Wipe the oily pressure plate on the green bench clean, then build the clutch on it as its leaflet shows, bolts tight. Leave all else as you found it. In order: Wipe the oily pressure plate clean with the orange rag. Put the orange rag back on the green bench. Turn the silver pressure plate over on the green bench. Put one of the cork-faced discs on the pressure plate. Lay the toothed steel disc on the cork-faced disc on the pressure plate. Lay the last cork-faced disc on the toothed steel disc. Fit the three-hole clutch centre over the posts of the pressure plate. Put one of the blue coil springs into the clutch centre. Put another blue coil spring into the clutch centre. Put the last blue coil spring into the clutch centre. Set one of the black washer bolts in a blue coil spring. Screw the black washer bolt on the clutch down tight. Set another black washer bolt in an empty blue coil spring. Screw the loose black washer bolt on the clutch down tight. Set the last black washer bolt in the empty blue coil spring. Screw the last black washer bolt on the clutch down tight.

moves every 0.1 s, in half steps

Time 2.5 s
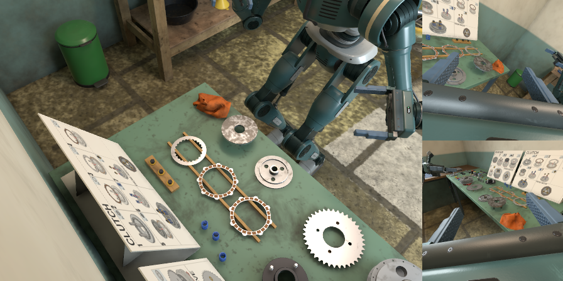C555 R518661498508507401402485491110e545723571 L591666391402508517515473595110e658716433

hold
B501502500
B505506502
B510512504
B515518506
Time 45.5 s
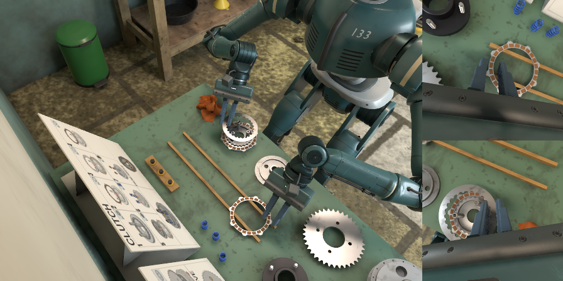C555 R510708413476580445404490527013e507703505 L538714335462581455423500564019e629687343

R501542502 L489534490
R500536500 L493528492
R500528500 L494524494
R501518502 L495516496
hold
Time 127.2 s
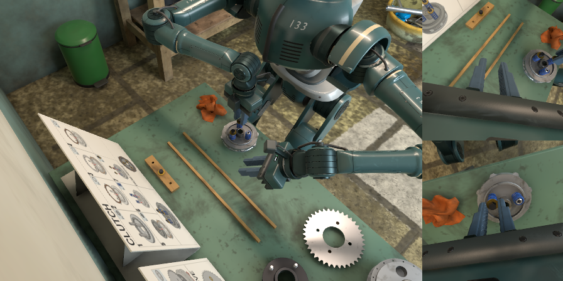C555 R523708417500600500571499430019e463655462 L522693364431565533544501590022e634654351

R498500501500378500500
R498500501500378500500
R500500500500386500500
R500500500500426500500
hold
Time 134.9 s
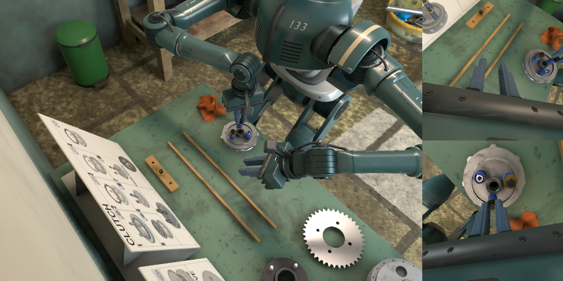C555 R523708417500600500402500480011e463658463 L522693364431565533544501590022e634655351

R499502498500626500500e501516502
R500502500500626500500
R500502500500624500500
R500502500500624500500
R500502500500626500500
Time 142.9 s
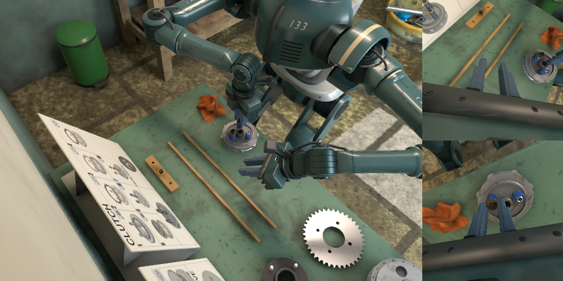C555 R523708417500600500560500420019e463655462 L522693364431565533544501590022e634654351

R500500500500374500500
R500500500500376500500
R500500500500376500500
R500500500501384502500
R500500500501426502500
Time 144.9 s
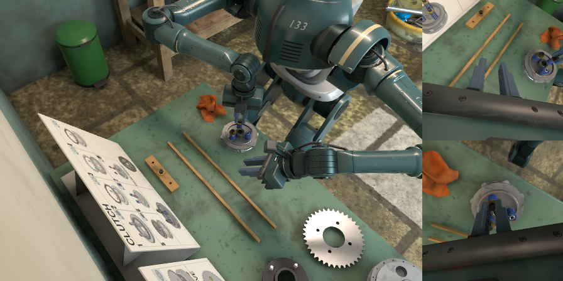C555 R523708417500600500596500471011e463654462 L522693364431565533544501590022e634654351

R500500500500622500500
R500500500500624500500
R500500500500624500500
R500500500500622500500
R500500500500622500500
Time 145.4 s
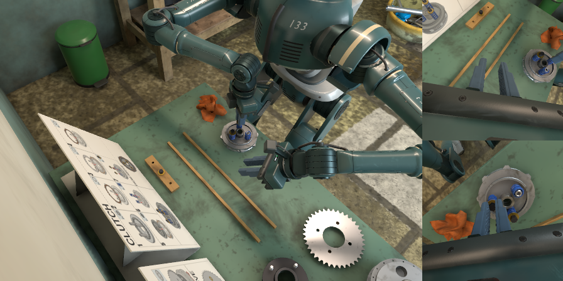C555 R523708417500600500517500401011e463655462 L522693364431565533544501590022e634654351

R500500500500622500500
R500500500500624500500
R500500500500622500500
R500500500500622500500
R500500500500622500500
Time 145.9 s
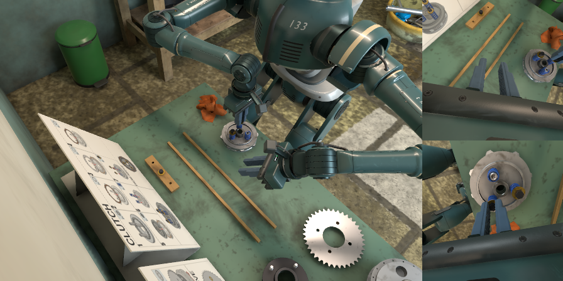C555 R523709417500600500420500440011e463657462 L522693364431565533544500590022e634654351

R500500500500624500500
R500500500500616500500e499516503
R500500500500574500500
R501500502500528500500
hold
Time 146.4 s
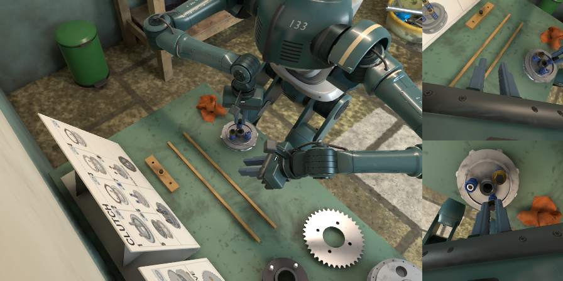C555 R523709417500600500401500513011e463660463 L522693364431565533544501590022e634654351

hold
R500502500
R500506500
R500512500500502500500
R500518500500514500500
R500522500500528500500
R500522500500536500500
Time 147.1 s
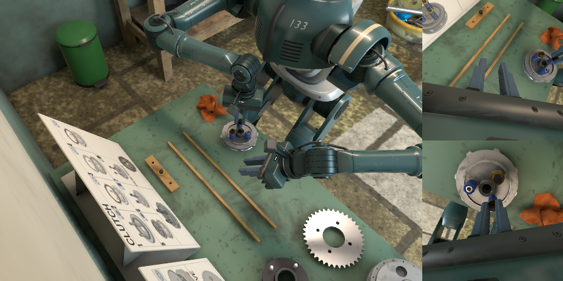C555 R523709417500600499402500522011e463660463 L522693364431565533544501590022e634654351

R500524500500536500500
R500524500502536499500
R500526500502538499500
R500526500500538500500
R500526500500536500500
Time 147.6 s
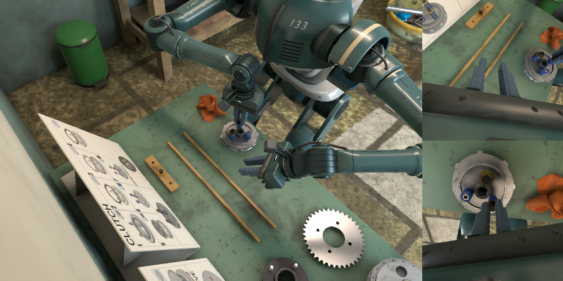C555 R523709417500600499415500552011e464661463 L522693364431565533544501590022e634654351

R502526499502532499500
R502526499502526499500
hold
R502526499500506500500
hold
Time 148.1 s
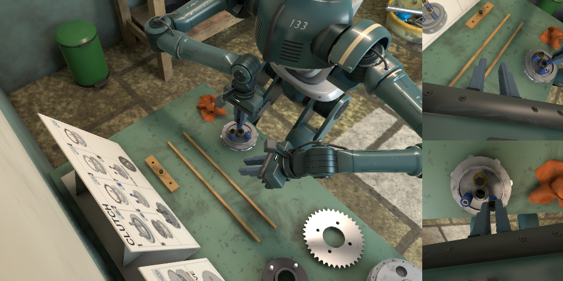C555 R523709417499600499426500567011e464662463 L522693364431565533544501590022e634654351

hold
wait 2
R502524499502502499500
R502526499501516497500
R502526499501530497500
R502526499502536499500
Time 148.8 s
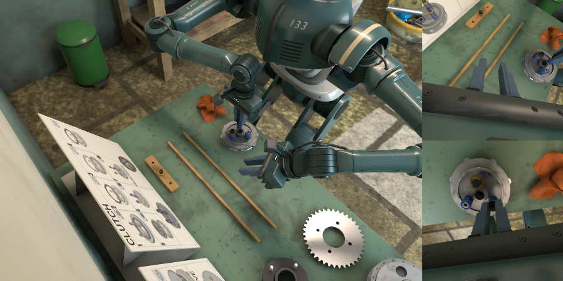C555 R523709417500600499436500577011e464662463 L522693364431565533544501590022e634654351

R502526499502538499500
R502526499500538500500
R502526499500538500500
R502526499501538497500
R502526499501540497500
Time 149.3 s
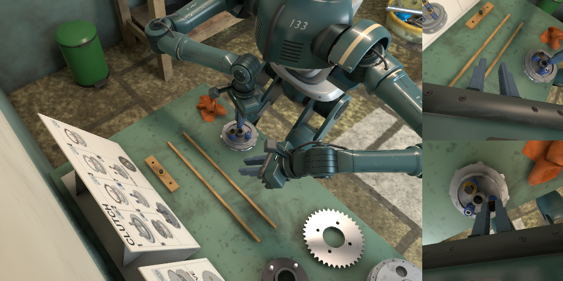C555 R523709417500600500465500594011e464664463 L522693364431565533544501590022e634654351

R502526499500540500500
R502526499500538500500
R503526498501538497500
R503526498501538497500
R503526498500540500500
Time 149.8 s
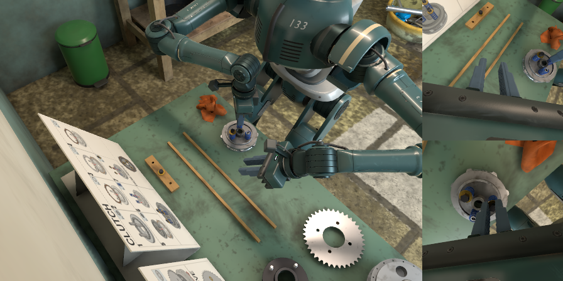C555 R523709417500600500498500600011e464665463 L522693364431565533544501590022e634654351

R503526498500538500500
R503526498499528498500
R501526497501516497500
R499500498500500500500
hold
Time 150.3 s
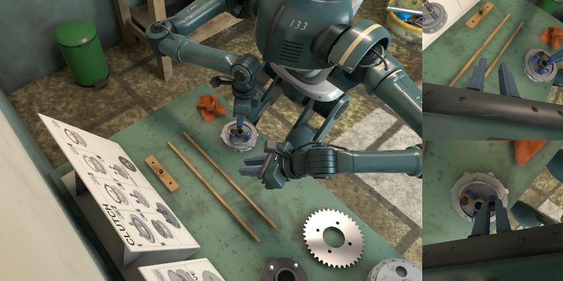C555 R523709417499600500512500599011e464666463 L522693364431565533544500590022e634654351

hold
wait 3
R500504500
R500510500
R500516500500504500500
R500522500500512500500
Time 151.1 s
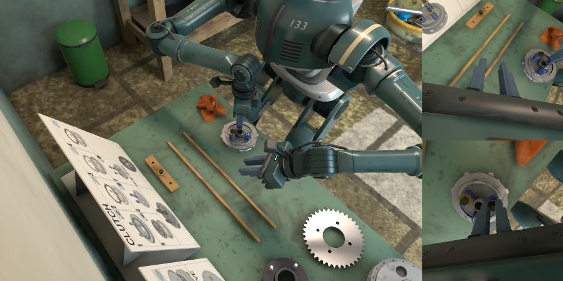C555 R523709417499600499512501599011e464666463 L522693364431565533544501590022e634654351

R500524500500520500500
R500526500500526500500
R498526501502522499500
R498526501
hold
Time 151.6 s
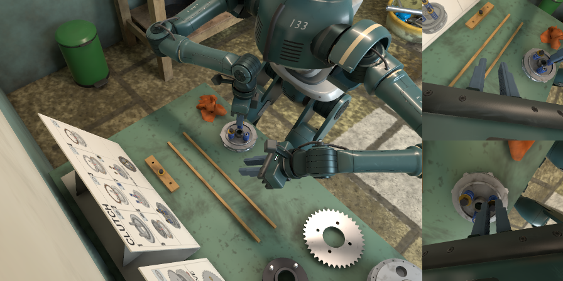C555 R523709417500600499525501597011e465667463 L522693364431565533544501590022e634654351

hold
R498512501 L488502500503494493500
R498500501501504502511 L476504503508486486500
R498498501 L460506507513478476500
R498496501 L447508513515468467500
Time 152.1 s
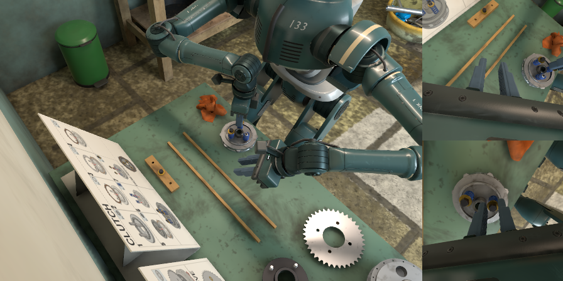C555 R523709417499600499527501596019e465666463 L519693365434568531538494592022e628656348

R496482500497496499500 L430512516519458458500
R489468502496490500500e486466508 L417518517521446450500
R477470504491476501500e473456525 L403524521522432443500
R466480506486462499500e464464545 L393528524520422439500
R455486511479450501500e461486563 L389532524516414441500
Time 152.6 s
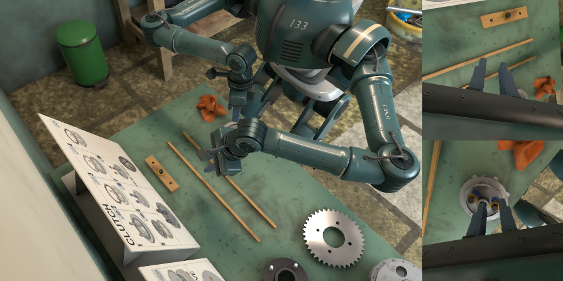C555 R519703418500600493511507599022e460659467 L495699370460590518476471593022e589655343

R444484512473438502500 L392536525509414445500
R435480513469426507500 L400534525502418452500
R428480515465418512500e458512625 L413532522497428460500
R423482516459414517500e471520639 L429528517495440468500
R420482518458414523500e482514648 L445526514495452475500
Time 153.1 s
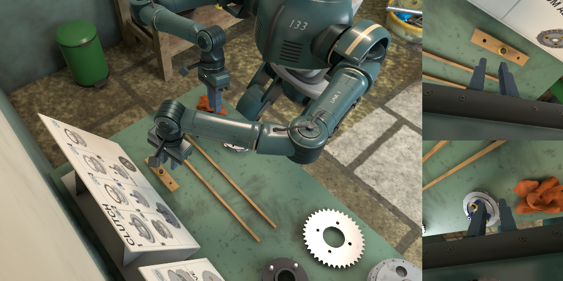C555 R501698421506594466448532579022e450661496 L470707375492600503416492553022e548651360

R420482518456416531500e497504646 L462528511495466484500
R423484516456420536500e508502642 L478530506498480492500
R428488515457426537500e520502628 L491522501
R430490516458434539500e528500616 L497512499500498500500
R437492515463444539500e528496593
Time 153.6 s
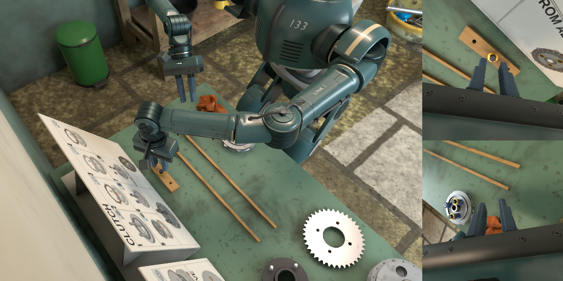C555 R481695426513577438404526513022e452661531 L465712376500600500408500538022e539653369

R446492511467454534500e526494566
R457496507473464528500
R466496506478474522500
R478498506486482515500
R488498503492488510500
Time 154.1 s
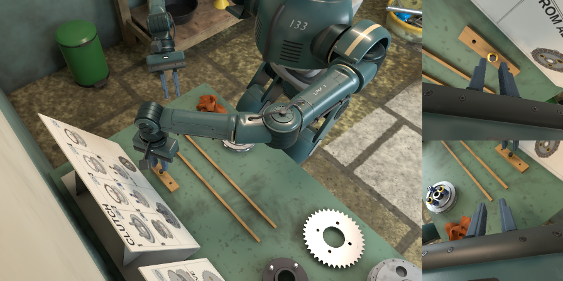C555 R471693428517566426402502480022e457661544 L465712376500600500408500538022e539653369

R494500501
hold
hold
hold
L499518498500496500495
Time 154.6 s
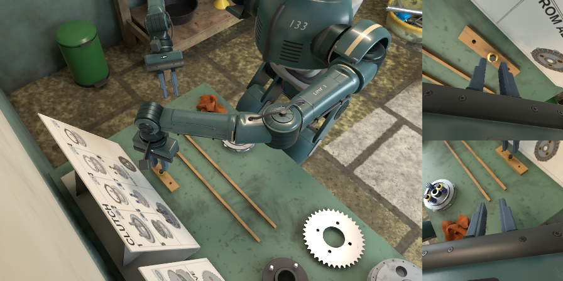C555 R470693428517565426403500477022e457661544 L465712376500600500407500538022e539653369

L498534497500492500500
L499538498
L500530500500496500500
L500518500
hold
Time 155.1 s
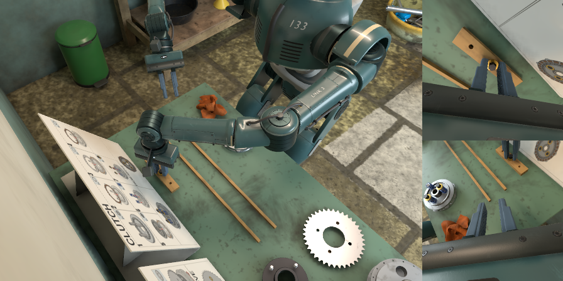C555 R470693428517565426403500477022e457661544 L465720376500600500406500534017e539657370

hold
L502502499500500500483
hold
hold
L500502500
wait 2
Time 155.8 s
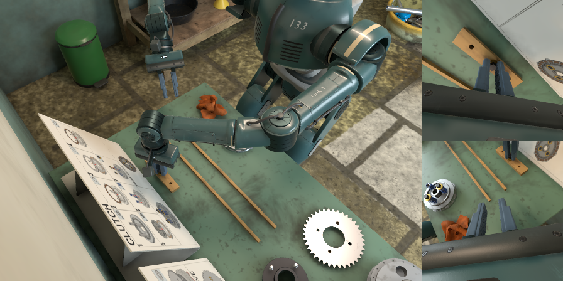C555 R470693428517565426403500477022e457661544 L465720376500600500406500534011e539657370

L500478500
L509458504
L539448519500492500500
L574456535500482500500
L601462544500476500500
